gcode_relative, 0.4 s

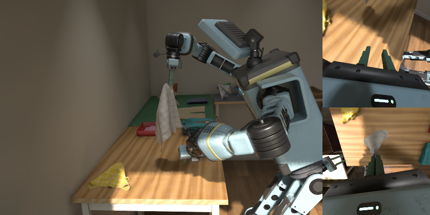R 488 -95 1203, 14 2 -99, 18 -98 1, 2. L 396 197 920, 21 -74 -64, -96 -27 0, 34. Base. Camera 331 1433 1430, 13 -97 -22, -99 -12 -6

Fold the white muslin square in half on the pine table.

T1 G91 G1 X7.4 Y-2.3 Z-1.0 A2.0 B0.8 C-14.9 S0.0
T2 G91 G1 X8.0 Y-25.5 Z-1.1 A-7.9 B-2.5 C3.3 S36.6
